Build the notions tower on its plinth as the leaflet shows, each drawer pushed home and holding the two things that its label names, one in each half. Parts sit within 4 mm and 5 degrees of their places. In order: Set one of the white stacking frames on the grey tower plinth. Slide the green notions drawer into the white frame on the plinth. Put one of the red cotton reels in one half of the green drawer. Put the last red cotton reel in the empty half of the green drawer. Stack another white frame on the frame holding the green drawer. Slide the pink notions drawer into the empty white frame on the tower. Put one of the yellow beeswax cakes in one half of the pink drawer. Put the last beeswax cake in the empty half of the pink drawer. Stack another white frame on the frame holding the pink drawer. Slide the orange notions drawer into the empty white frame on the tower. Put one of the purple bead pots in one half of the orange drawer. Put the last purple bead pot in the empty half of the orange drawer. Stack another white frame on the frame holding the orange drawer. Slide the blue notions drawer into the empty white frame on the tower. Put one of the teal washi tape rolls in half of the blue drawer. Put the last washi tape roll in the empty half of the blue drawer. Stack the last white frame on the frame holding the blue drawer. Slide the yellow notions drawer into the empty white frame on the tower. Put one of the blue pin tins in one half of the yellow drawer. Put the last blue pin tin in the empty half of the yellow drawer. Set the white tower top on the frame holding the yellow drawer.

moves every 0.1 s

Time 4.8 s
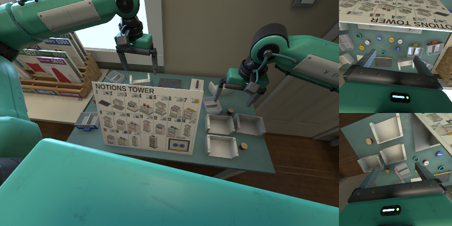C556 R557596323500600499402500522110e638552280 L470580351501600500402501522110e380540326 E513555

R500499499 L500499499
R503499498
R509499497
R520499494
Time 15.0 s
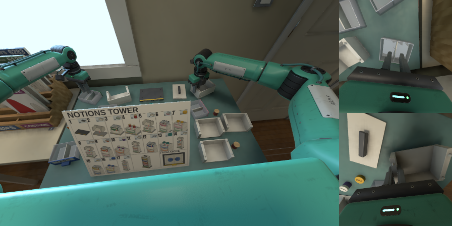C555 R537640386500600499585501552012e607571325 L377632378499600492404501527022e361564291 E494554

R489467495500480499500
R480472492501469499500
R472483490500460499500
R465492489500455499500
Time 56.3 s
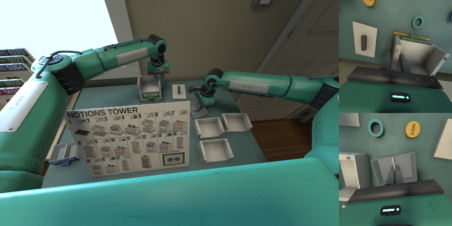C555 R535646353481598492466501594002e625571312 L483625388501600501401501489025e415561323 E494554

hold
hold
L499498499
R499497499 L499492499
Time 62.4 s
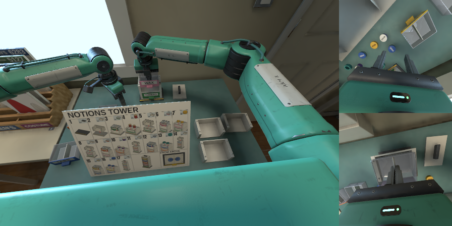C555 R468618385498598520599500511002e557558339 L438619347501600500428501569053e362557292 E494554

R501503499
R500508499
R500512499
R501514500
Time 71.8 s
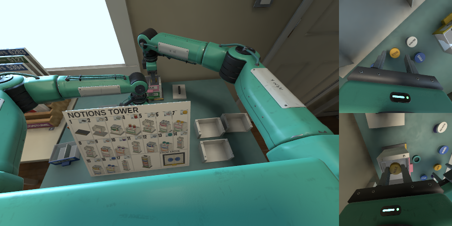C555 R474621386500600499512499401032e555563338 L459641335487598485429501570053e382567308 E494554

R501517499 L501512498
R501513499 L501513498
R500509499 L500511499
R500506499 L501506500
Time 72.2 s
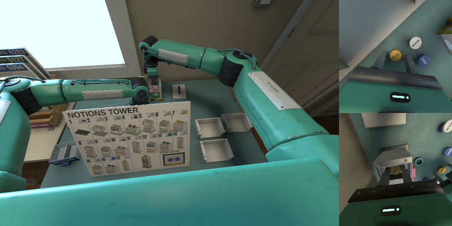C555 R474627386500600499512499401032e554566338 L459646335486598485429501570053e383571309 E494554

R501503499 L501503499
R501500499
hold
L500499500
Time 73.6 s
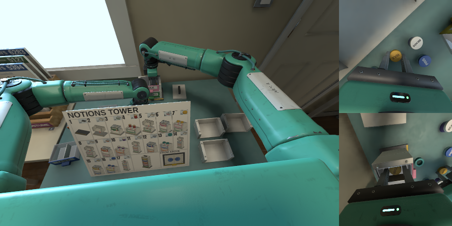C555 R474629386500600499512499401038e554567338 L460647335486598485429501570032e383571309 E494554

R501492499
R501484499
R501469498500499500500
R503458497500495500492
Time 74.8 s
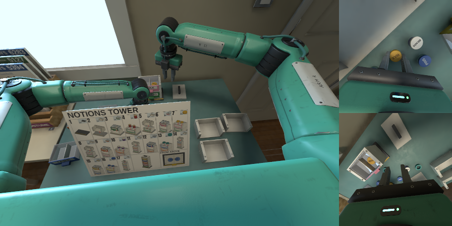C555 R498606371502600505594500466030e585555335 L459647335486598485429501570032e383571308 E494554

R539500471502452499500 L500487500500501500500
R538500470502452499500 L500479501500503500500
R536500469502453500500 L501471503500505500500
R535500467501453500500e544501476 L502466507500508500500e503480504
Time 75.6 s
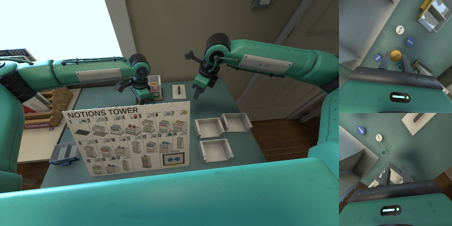C555 R530606343490599506544499590030e625557315 L461623345484598489448501585032e386558312 E494554

R529499461500453501500 L506468535500516500500e520483510
R528499460499452502500 L506473537500515500500e522485510
R528500459499452502500 L506480538500515500500
R527499458499453501500 L507485540501514500500
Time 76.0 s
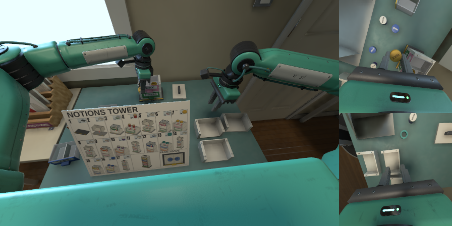C555 R543606326486599497473499596030e639558299 L464610362481598493470501595032e395550316 E494554

R526500456499453501500 L507494538501512500500
R525503457498452501500e520501469 L506501535501510500500
R524514460498452501500e514501473 L504505531501508500500
R521526464498453500500 L503506526501506500500
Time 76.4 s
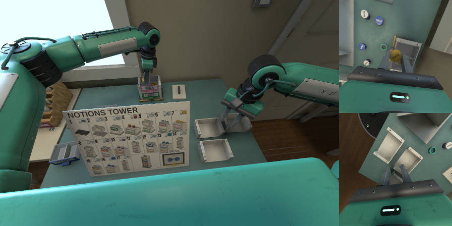C555 R554608310489599488421499561030e648559285 L467610377480598496484501599032e406551320 E494554

R518535470498457500500 L503506520
R515538475498463500500 L502504515501502500500
R510533482498472500500 L501502508
R506525488499480499500 L500500503
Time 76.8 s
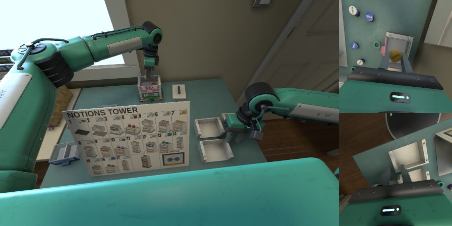C555 R562625297498598480400498501030e650563279 L468612386480598497489500599032e411552322 E494554

R503515493500488499500 L499499501500500500500
R501506497500495500500
R500501499
hold
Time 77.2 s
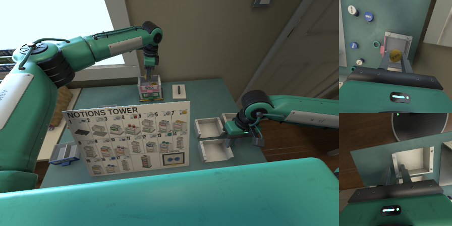C555 R563629295501598479401499489030e651565279 L468612386480598497489500599032e412553322 E494554

hold
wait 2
R498499499 L498499499
L497499499
hold
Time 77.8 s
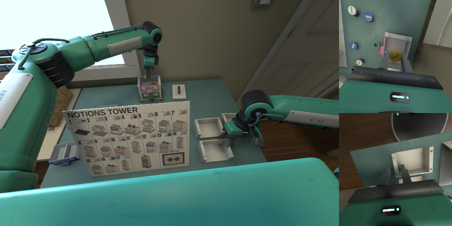C555 R563629295501598479401499489030e650565279 L468612386480598497489500599032e412553322 E494554

hold
R499499499
hold
L498500498
L495500498
L492501498
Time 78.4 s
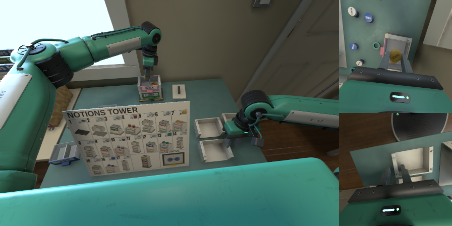C555 R562629295501598479401499489030e650565279 L467612386480598497489500599032e411553322 E494554

L491503498
L491506498
L493508498500499501500
R500502499 L496512499e503503501
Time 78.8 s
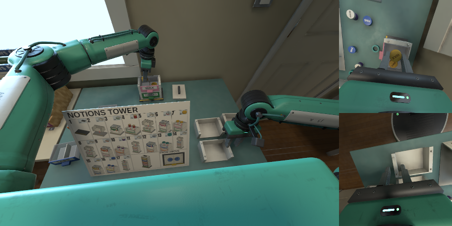C555 R563629295501598479401499489030e650565279 L464615386479598497488500599032e409554321 E494554

R501507499500500499500 L498516499500500500500
R501513499 L499518499
R500519500 L499518499
R500522500 L499515499
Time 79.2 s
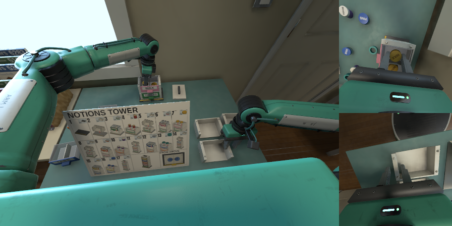C555 R563636296502598479401500490030e650567280 L463624386479598497488501599032e409558321 E494554

R500520499 L499511498
R499514499 L499507499
R499508499 L499504499
R499503499 L499502499
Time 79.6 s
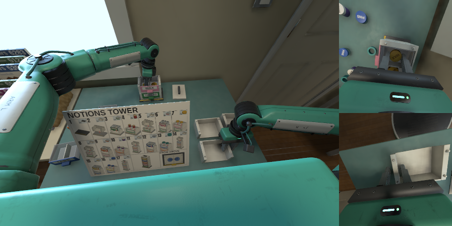C555 R563642296502598479401500489030e649570280 L463627386479598497488501599032e409560321 E494554

hold
hold
R500499499500500499477 L500499499500500500510
L500499499500500500506
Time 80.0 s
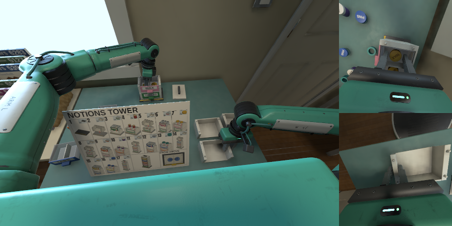C555 R563642296502598479401500489011e649570281 L463627386479598497488501599042e409560322 E494554

hold
R499499499
hold
R499499499501500500495
hold
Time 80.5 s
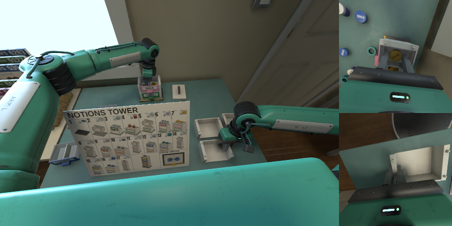C555 R563642296502598479401500489012e649570281 L463627386479598497488501599038e409560321 E494554

hold
R499494499 L499493499
R499486500 L499484498
R498470505e500489503 L497469497500499500500
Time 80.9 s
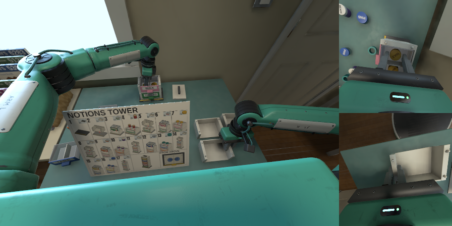C555 R563640296502598480401500489012e649569280 L463624386479598497489501599038e409559321 E494554

R495455513e498485509 L493457495500497499484e493478499
R490448527e492486520 L481457489500491499500e480477493
R486449540e485486530 L468465481501484498500e467482488
R483453549 L455479473501475497500
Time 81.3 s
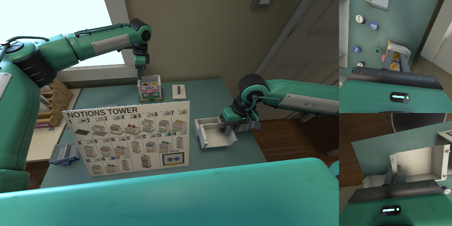C555 R559619308502598480401500489012e646562288 L456607381481598495475500597022e399549318 E494554

R480460554 L448490468501467497500
R477471556500500500500 L444496466502463497500
R475482557 L444499465503462497500e443503462
R473491555e465497539 L444501465503461497500e445504457
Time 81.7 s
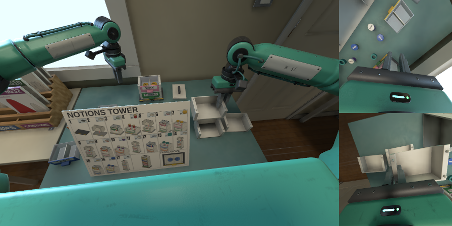C555 R550605332502598479401500489012e634559306 L433604367491599491429499571022e374549303 E494554

R470497552e462497536 L444501465503461497500e449504453
R467500549e460499535 L443505466503461498500
R463501546e456501534 L443511467504462499500
R460501543e452500532 L445524468504464499500
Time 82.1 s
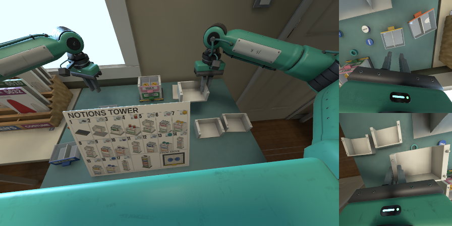C555 R535605354502598479401500489012e616558321 L408607352499600494402500519022e352552280 E494554

R457501539 L448535469503467500500
R453500536 L452540471503472500500
R450501533 L457541474503476501500
R446501529 L467534480502482501500
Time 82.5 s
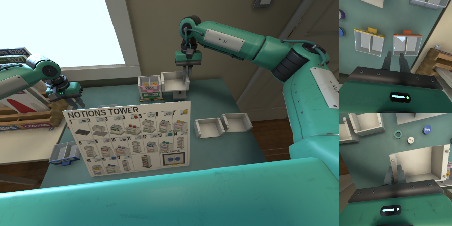C555 R515605371503598479401500489012e593557333 L386625340501600499403501474022e341558259 E494554

R444501526 L477525486501488501500
R443501524501499500500 L487514492501493501500
R443501521 L495506496
R448500517 L500500498500500500500
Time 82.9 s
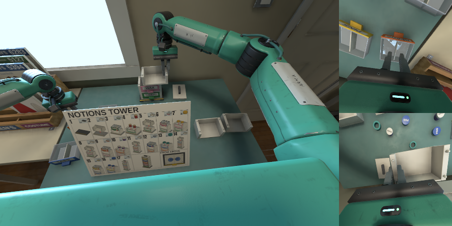C555 R489605381503598478401501489012e564556339 L380633336500600501407501462022e340560252 E494554

R456500514502500501500
R468501510
R479501506
R489500504
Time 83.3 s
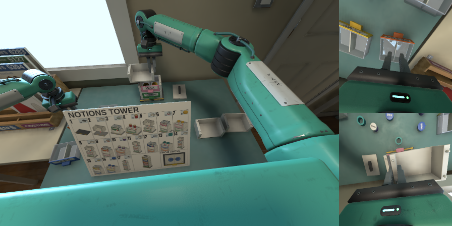C555 R474605386503598479401500489012e545555338 L380632336501600500407501462022e340560252 E494554

R496500501
hold
hold
hold
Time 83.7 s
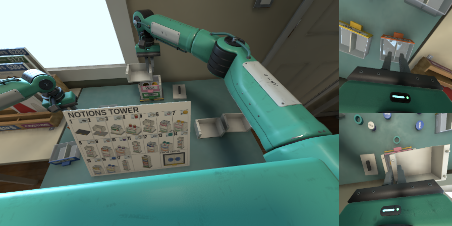C555 R472605386503598480401500489012e543555337 L380632336501600500407501462022e340560252 E494554

hold
hold
R503499499 L502499500
hold
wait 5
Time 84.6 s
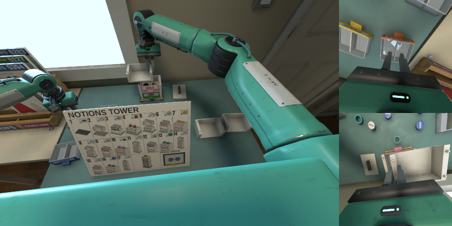C555 R472606386503598480401500489012e543555337 L380632336501600500407501462022e340560253 E494554

R505499499
R509499499
R515501499
R518502499
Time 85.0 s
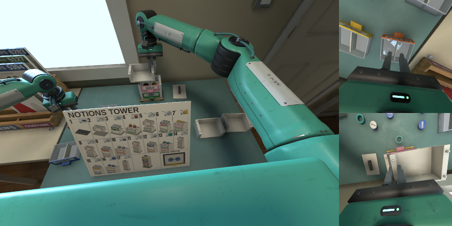C555 R476606387503598480401500489012e547556338 L380632336501600500407501462022e340560253 E494554

R518504499
R516506499 L501499499
R512505499 L500504499
R508504499 L499510499
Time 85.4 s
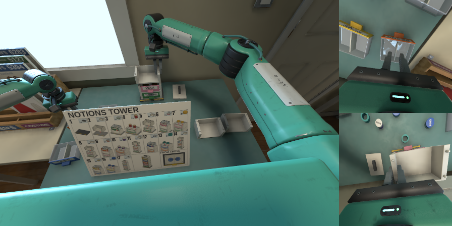C555 R482608387503598480401500489012e554557339 L380633336501600500407501462022e340561253 E494554

R504503499 L499517500501500500500
R502503499 L499522500e502503506
R501504499 L500521500
R501504500 L500517500
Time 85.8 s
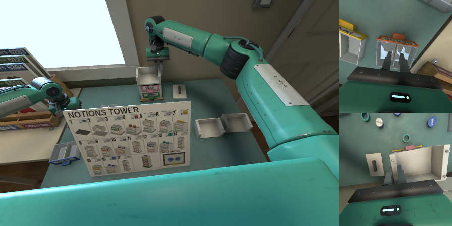C555 R483611387503598480401500489012e555558339 L379642337501600501407501462022e340562254 E494554

R501505500 L500511499
R501506500 L501506499
hold
hold
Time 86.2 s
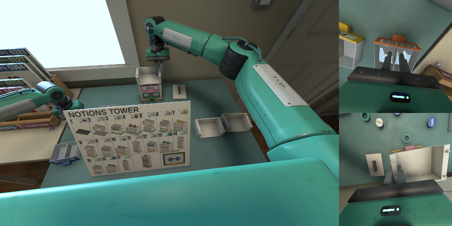C555 R483611387502598479401500489012e554559339 L379646337501600501407501462022e341564255 E494554

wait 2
R501503499
R501501499
R501500499
hold
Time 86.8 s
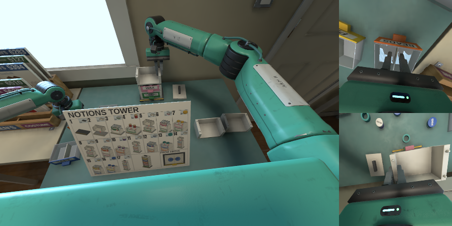C555 R483611387503598479401500489012e554558339 L379646337501600501407501462022e341564255 E494554

hold
R501501499
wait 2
R501502500
R501502499
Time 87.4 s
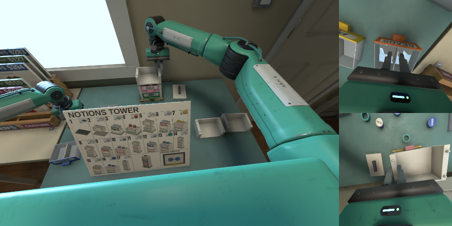C555 R483611387503598479401500489012e554559339 L379646337501600501407501462022e341563255 E494554

R501501498
hold
R500502499
hold
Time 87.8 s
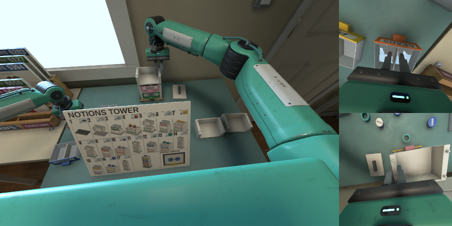C555 R483611387503598479401500489012e554558339 L379646337501600501407501462022e341563255 E494554

R500501500
hold
R501501500
R502500499
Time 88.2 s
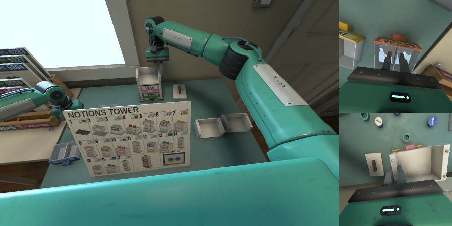C555 R483611387503598480401500489012e554559338 L379646337501600501407501462022e341563255 E494554

hold
R501500499501500501500
R501502499
R501502499
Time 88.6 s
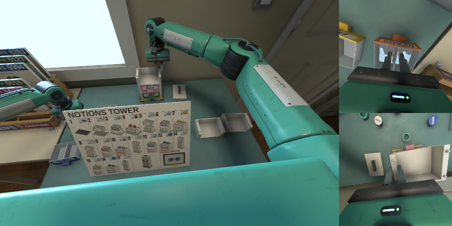C555 R483612387502598481401500489012e555559339 L379646337501600501407501462022e341563255 E494554

R501501499501500500500
R501502499
hold
R501503499
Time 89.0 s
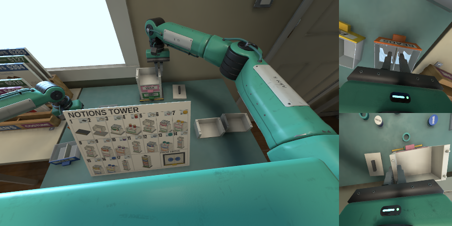C555 R483612387502598481401500489012e555559339 L379646337501600501407501462022e341563255 E494554

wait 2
R501502499
R502502499500499500500
R501499499500500500500
hold
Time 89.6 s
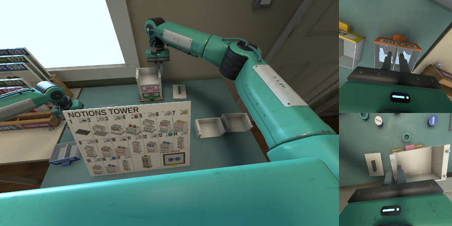C555 R483612387502598480401500489012e554559339 L379646337501600501407501462022e341563255 E494554

hold
hold
hold
R501499499500500500514 L501499499500500500478
hold
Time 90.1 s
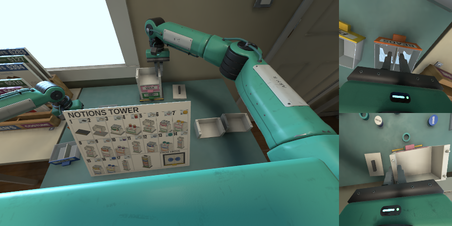C555 R483612387502598480401500489022e554559339 L379646337501600501407501462014e341563255 E494554

hold
hold
hold
hold
R501492499 L502493500
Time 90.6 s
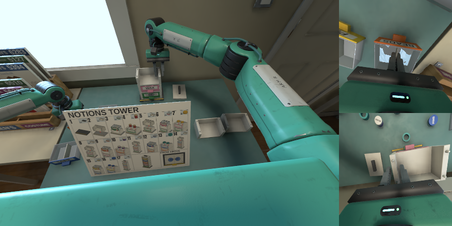C555 R483612387502598480401500489026e554559339 L379646337501600501407501462002e341563255 E494554

R502484498 L505484502
R505474496501503501500 L514467508
R510468493501508501524 L525452515500502500500
R521479484502518500500 L537446523500503500500
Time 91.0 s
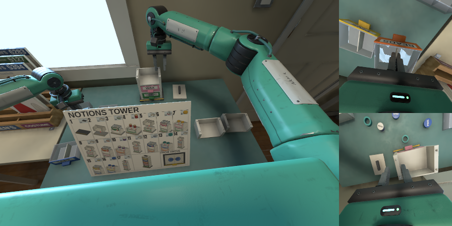C555 R486601385500598482400500498044e559554339 L387630342501600501407501464002e342561258 E494554

R531498475504529500500 L544447528500503500500
R535520466505537500500 L547449530500504500500e522482545
R532537458505542499500 L548450530500505500500e525479545
R522548453504543498500 L548453531500505500500e531481548
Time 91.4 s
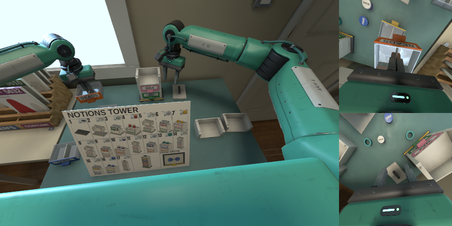C555 R498609372495599491411499546050e585559336 L404610353501600501405501469002e350553276 E494554

R511551452504542497500 L550458533500506500500e535482547
R502548453503539496500 L553469535501507500500
R497544456502536496500 L555482535501507500500
R495533466502529497500 L556491535500506500500
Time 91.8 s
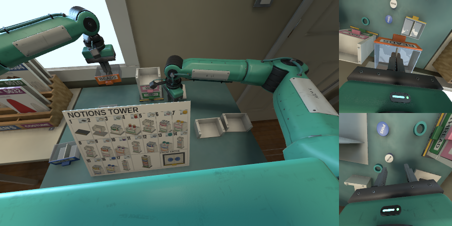C555 R500630352498600499452500588050e592569333 L428596369501600501402501479002e367547297 E494554

R496523476501521498500 L556497535500505500500e552499541
R498512486500512499500 L555499536501505500500e555498537
R499505493500505499500 L554500535501504500500e558499533
R500501498500502500500 L550500532501503500500e558500528
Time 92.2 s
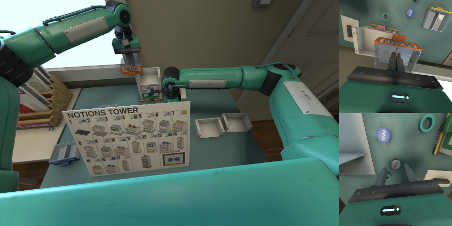C555 R499637345500600501472499596050e591573332 L455596387501600500401501487002e391546313 E494554

L543500528501502500500
L532499521
L522499514501501500500
L511499507
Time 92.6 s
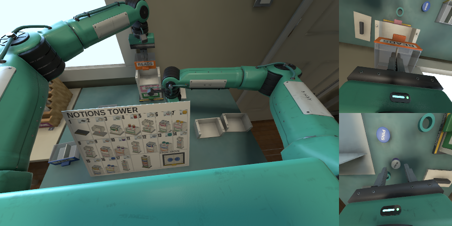C555 R499637345500600500473500596050e591573332 L467596395500600500401500489002e409546321 E494554

L504499502
L500499500501500499500
hold
L499499499
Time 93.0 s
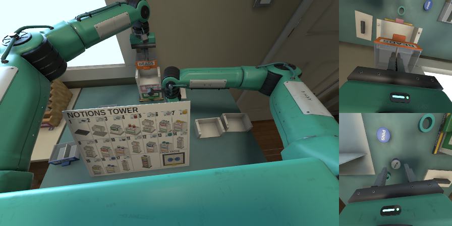C555 R499637345500600500472500596050e591573332 L468596396501600501401501489002e411546321 E494554

hold
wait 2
R499499499
R498499499 L499499498
hold
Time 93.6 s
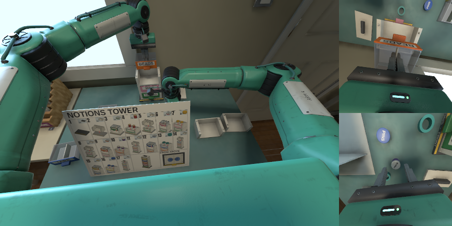C555 R498637345500600500472500596050e590573332 L468596396501600501401501489002e411546321 E494554

hold
hold
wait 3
L500500495
L501500491
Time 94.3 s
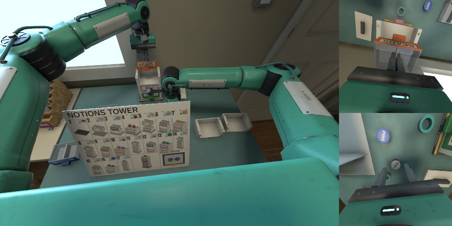C555 R498637345500600500472500596050e590573332 L468596395501600501401501489002e410546321 E494554

L502501486
L503503483500500498500
L503505482500500497500
L503506483500499496500
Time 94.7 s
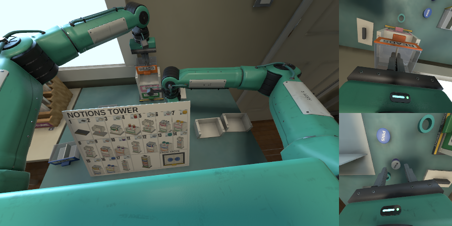C555 R498637345500600500472500596050e590573332 L470598388504600501401504489002e404548319 E494554

L502507488500499496500e491505498
L501506493500500497500
L501505496
L499504498
